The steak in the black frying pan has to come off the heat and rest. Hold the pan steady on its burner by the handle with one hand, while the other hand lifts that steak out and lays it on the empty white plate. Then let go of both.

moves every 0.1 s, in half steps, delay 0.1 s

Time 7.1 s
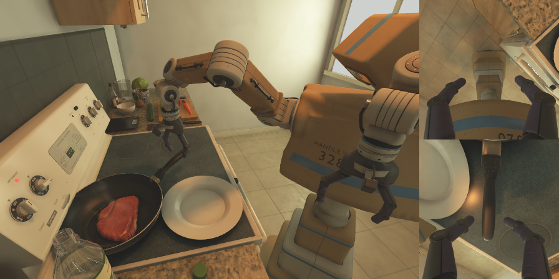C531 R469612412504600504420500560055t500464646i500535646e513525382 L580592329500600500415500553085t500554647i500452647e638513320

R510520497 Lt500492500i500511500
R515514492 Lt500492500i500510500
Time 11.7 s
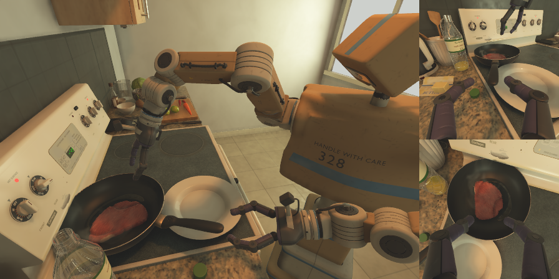C531 R446593365461590480454500589055t500464646i500536647e527524371 L516605327405524518519500598055t500536646i500464646e628561291

hold
hold
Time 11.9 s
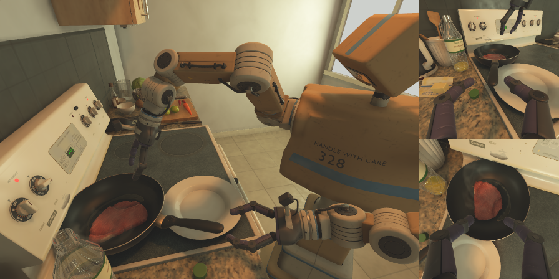C531 R446593365461590480454500589055t500464646i500536647e527524371 L516605327405524518519500598055t500536646i500464646e627561291

hold
hold
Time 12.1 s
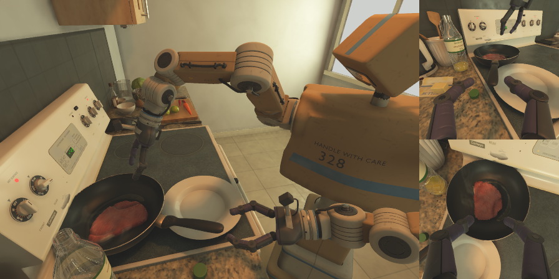C531 R446593365461590480454500589055t500464646i500536647e527524371 L516605327405524518519500598055t500536646i500464646e627561291

L504496500
L506494499
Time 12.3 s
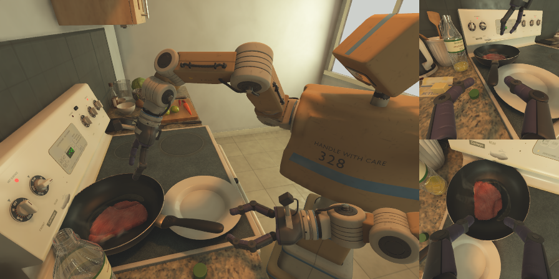C531 R446593365461590480454500589055t500464646i500536647e527524371 L516605327405524518519500598055t500536646i500464646e627561291

L506494501
hold
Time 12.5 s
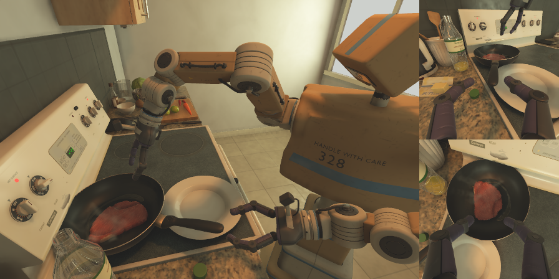C531 R446593365461590480454500589055t500464646i500536647e527524371 L516605327405524518519500598055t500536646i500464646e628561291

hold
hold
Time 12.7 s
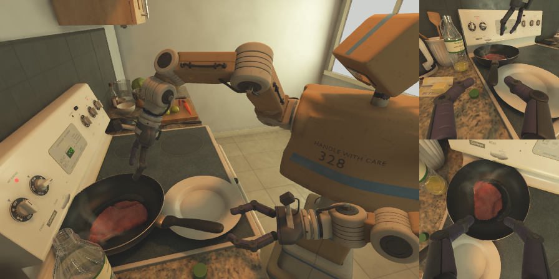C531 R446593365461590480454500589055t500464646i500536647e527524371 L516605327405524518519500598055t500536646i500464646e628561291

Le500512498
Le503522494
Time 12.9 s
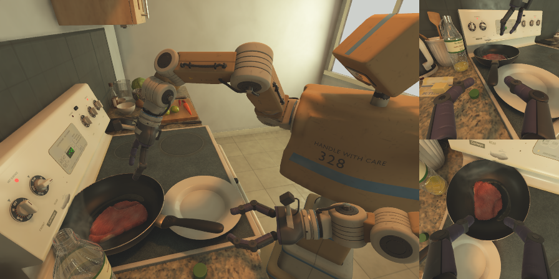C531 R446593365461590480454500589055t500464646i500536647e527524371 L516605327405524518519500598055t500536646i500464646e628561291

R502498502 L502498500e507528489
R496506502496498502500 L496502504e498520498
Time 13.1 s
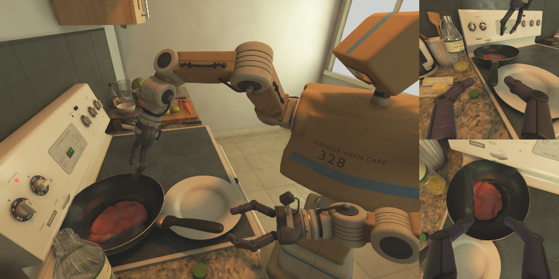C531 R445593365461590480454500589055t500464646i500536647e527524371 L516605327405524518519500598055t500536646i500464646e629564290

R490514505492498505500 L491508507e485508512
R479528510487498507500 L479512512e476514521
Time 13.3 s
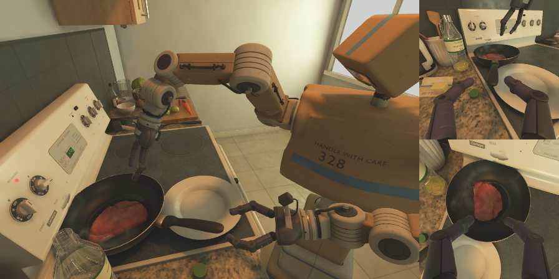C531 R444595365460589478453501588055t500464646i500536647e525525371 L515606327405524518519500598055t500536646i500464646e627565291

R471540511483496510500 L471518515500498500500
R461552514479496510500 L468524518
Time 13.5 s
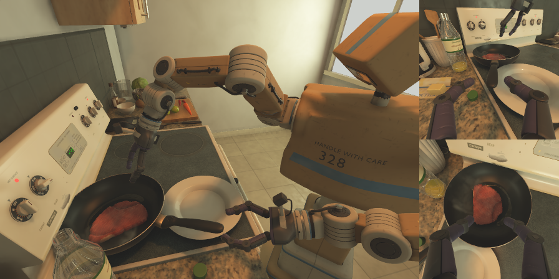C531 R439601367457585470452507587055t500464646i500536647e521527372 L510609329405524518518500598055t500536646i500464646e624567293

R455556515477496513500e437530531 L468522516
R457564511479496512500 L469520513
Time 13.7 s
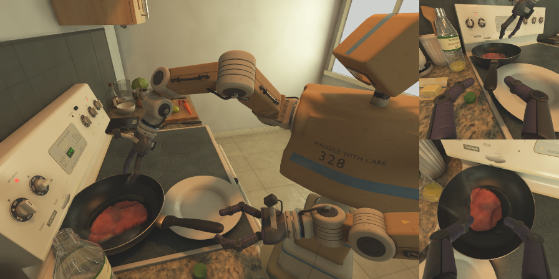C531 R435606368455581464451511586055t500464646i500536647e515530375 L507611331405524518518500598055t500536646i500464646e621570297

R462562502483496510500 L475516511500498500500
R469556491489498507500 L483510506
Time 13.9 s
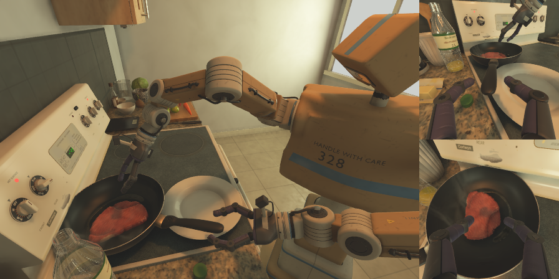C531 R429615368452577457449515585055t500464646i500536647e509534378 L503614332405524517518500598055t500536646i500464646e619573300

R478548486 L488508503
R488536485
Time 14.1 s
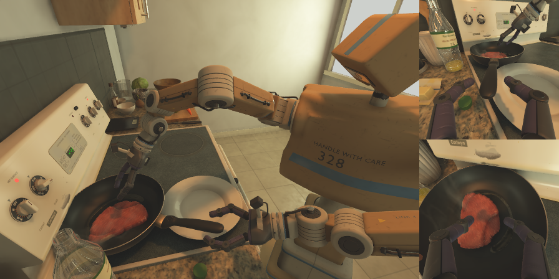C531 R427619366452576456448516584055t500464646i500536647e506539378 L502615332405524517518500598055t500536646i500464646e618574301

R493524491 L502498500
R498510496
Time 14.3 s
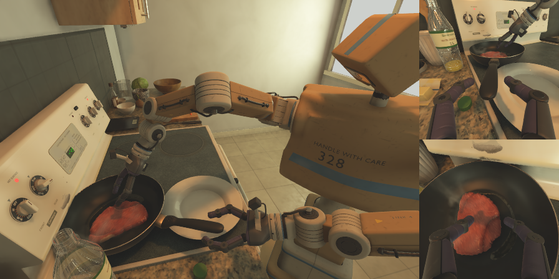C531 R426622365452576456448515584055t500464646i500536647e504542378 L502615332404524517517500598055t500536646i500464646e618574302

hold
R504496500
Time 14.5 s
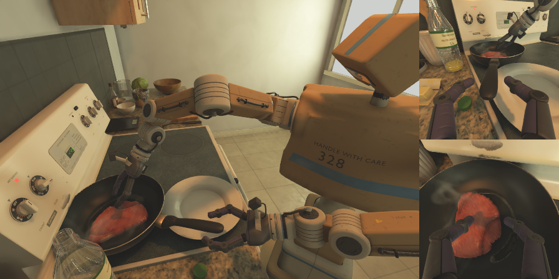C531 R426623365451576456449516584055t500464646i500536647e504542378 L502615332404524517517500598055t500536646i500464646e618574302

hold
hold
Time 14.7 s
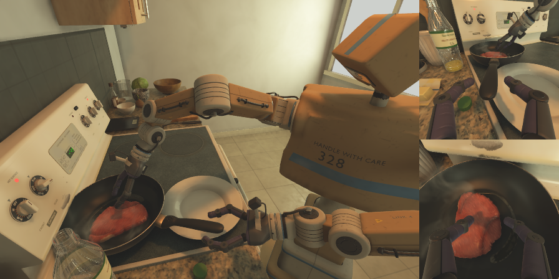C531 R426622365451576456449515584055t500464646i500536647e504542378 L502615332404524517517500598055t500536646i500464646e618574302

hold
R502500500 Lt500488500i500512500
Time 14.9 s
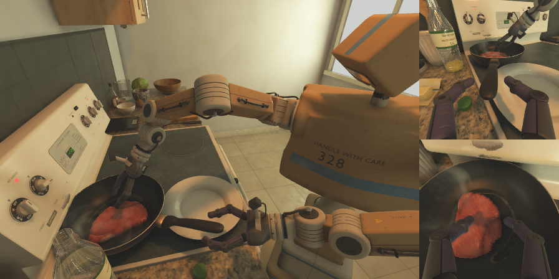C531 R426622365451576456449515584055t500464646i500536647e504542377 L502615332404524517517500598055t500536646i500464646e618574302

R502504500
R500508498 Lt500488500i500512500
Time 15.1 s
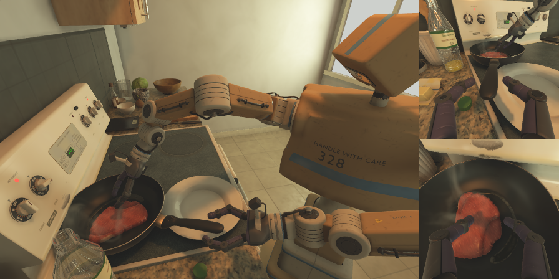C531 R426624364451576456449515584055t500464646i500536647e504543377 L502615332404524517517500598035t500526646i500474647e618574302

R500512496 Lt500492500i500508500
R498518496 Lt500495499i500506499
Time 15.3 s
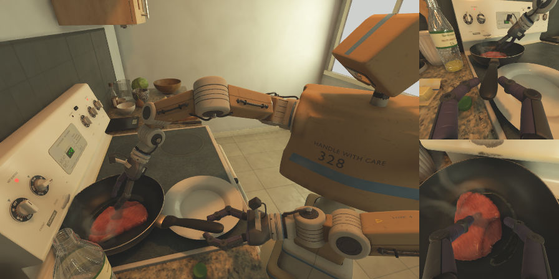C531 R425625364452576456448515584055t500464646i500536647e504544377 L502615332404524517517500598029t500523646i500477647e618574302

R498520496 Lt500491497i500512496
R500518496 Lt500487494i500519492
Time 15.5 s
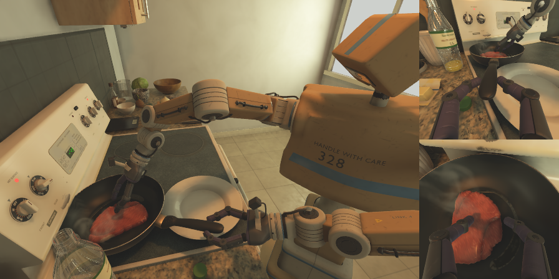C531 R425628363452576456448515584055t500464646i500536647e503546377 L502615332404524517517500598025t500522646i500479646e618574302

R500516498 Lt500486494i500519492
R502514500 Lt500484494i500521492
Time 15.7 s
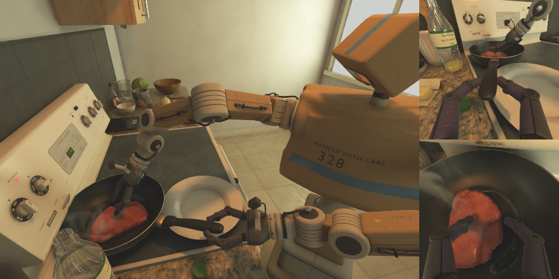C531 R424630363451576456449516584055t500464646i500536647e502548377 L501615332404524517517500598024t500521645i500480646e618574302

R504510502
R504506502 Lt500485495
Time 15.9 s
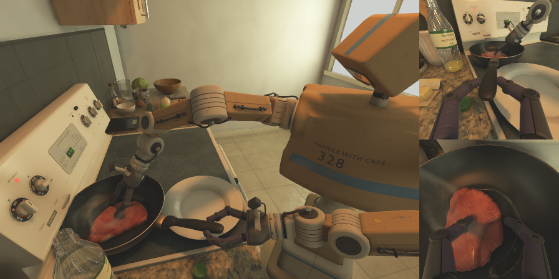C531 R424631363451576456448516584055t500464646i500536647e502549377 L501615332404524517517500598023t500520645i500480646e618574302

R504506502
R504506500
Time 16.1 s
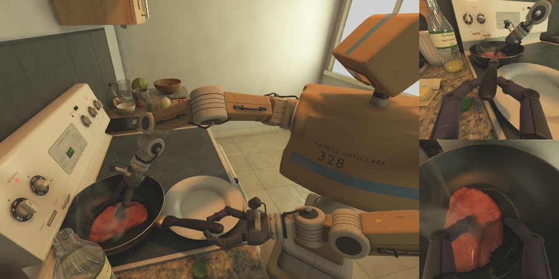C531 R424631363451575456448516584055t500463646i500535647e502549377 L502615332404524517517500598023t500520646i500480646e618574302

hold
Ri500501500
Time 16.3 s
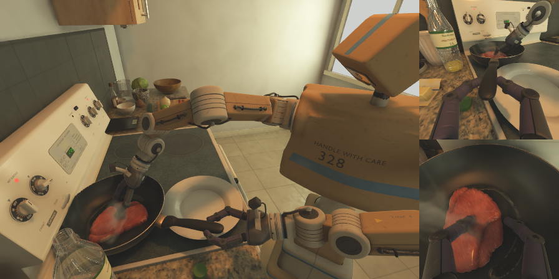C531 R424632363451575456448516584056t500463646i500535647e502549377 L502615332404524517517500598023t500520646i500480646e617574302

hold
Rt500505500i500495500
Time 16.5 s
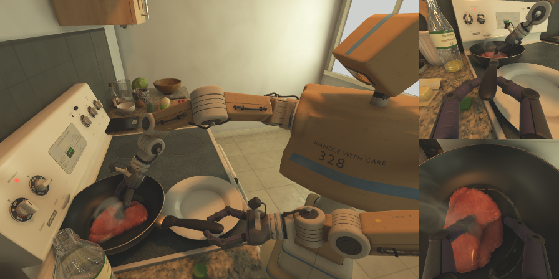C531 R424632363451575456448515584056t500463646i500536646e502549377 L502615332404524517517500598023t500520646i500480646e617574302

Ri500495500
Rt500505500
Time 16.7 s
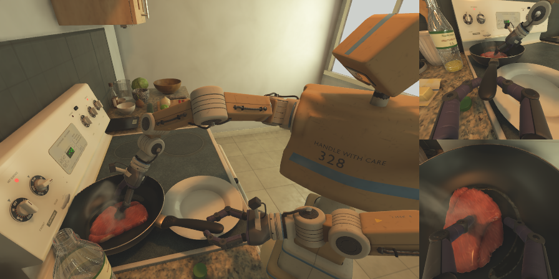C531 R424632363451575456448516584050t500466646i500532646e502549377 L502615332404524517517500598023t500520646i500480646e617574302

Rt500505500i500495500
hold
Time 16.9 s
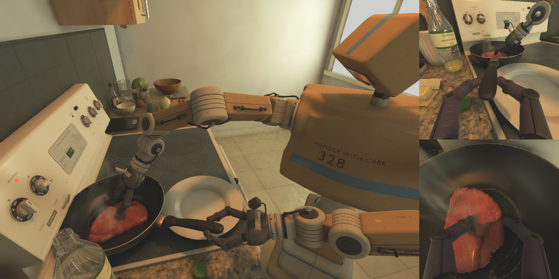C531 R424632363451575456448516584049t500466646i500532646e502549377 L502615332404524517517500598023t500520646i500480646e617574302

Rt500501500i500495500
hold
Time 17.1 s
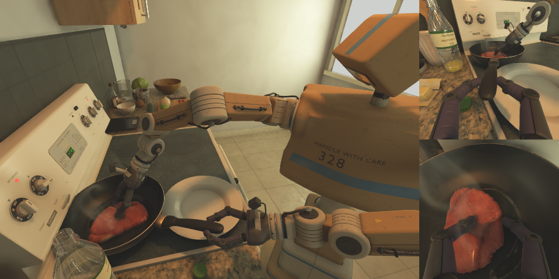C531 R424632363451575456448516584047t500467646i500530646e502549377 L502615332404524517517500598023t500520646i500480646e617574302

Ri500495500
Rt500501500
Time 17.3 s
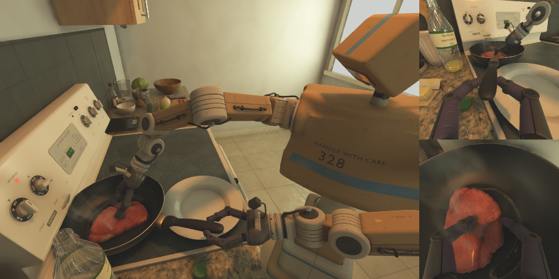C531 R424632363451575456448516584046t500466646i500528646e501549377 L502615332404524517517500598023t500520646i500480646e617574302

Rt500501500i500495500
Rt500501500i500495500
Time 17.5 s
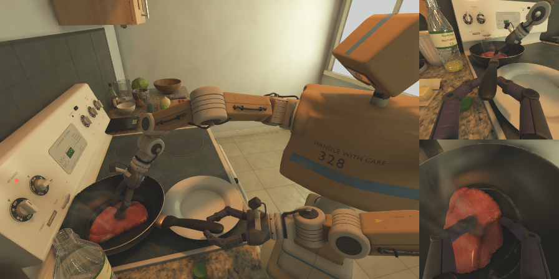C531 R424632363451575456448516584045t500465646i500527647e501549377 L502615332404524517517500598023t500520646i500480646e617574302

Rt500501500i500495500
Rt500507499i500490498
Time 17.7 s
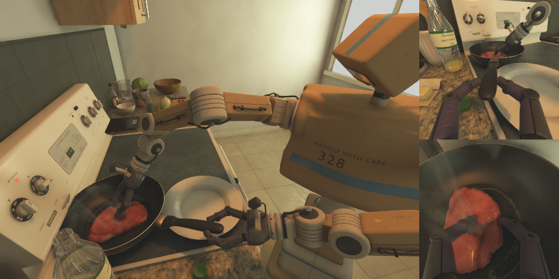C531 R424632363451575456448516584044t500465646i500525647e501549377 L502615332404524517517500598023t500520646i500480646e617574302

Rt500521495i500473489
Rt500533488i500458477
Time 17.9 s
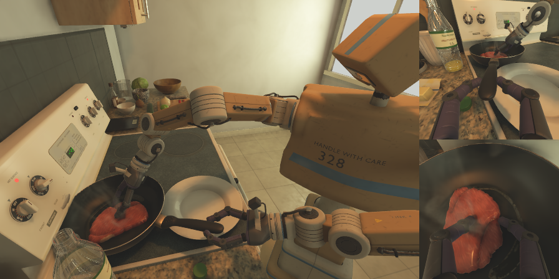C531 R424632363451575456448516584034t500469645i500520645e501549377 L502615332404524517517500598023t500520646i500480646e618574302

Rt500534486i500459475
Rt500527488i500468480
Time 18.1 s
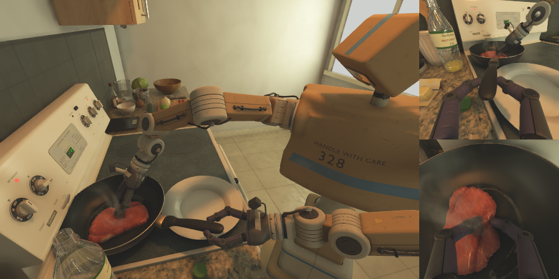C531 R424632363451575456449516584004t500483641i500504638e501549377 L502615332404524517517500598023t500520646i500480646e618574302

Rt500523490i500474485
hold
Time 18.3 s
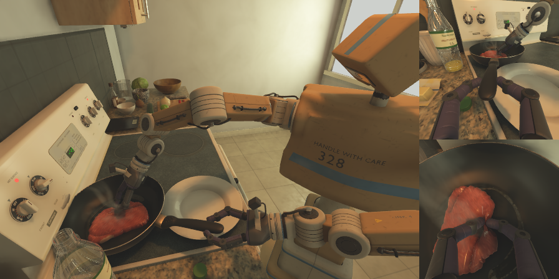C531 R424632363451575456449516584001t500485641i500503638e502549377 L502615332404524517517500598023t500520646i500480646e618574302

Rt500522490i500473484
Rt500523489i500472482
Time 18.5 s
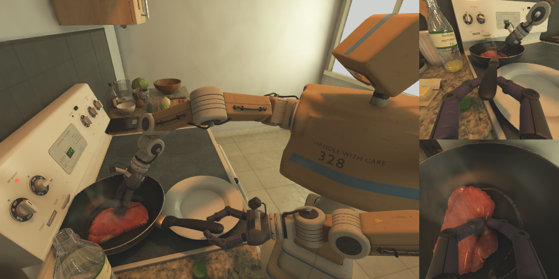C531 R424632363451575456449516584001t500485642i500503640e502549377 L502615332404524517517500598023t500520646i500480646e618574302

R504500502t500524488i500471481
R506492497e500496502
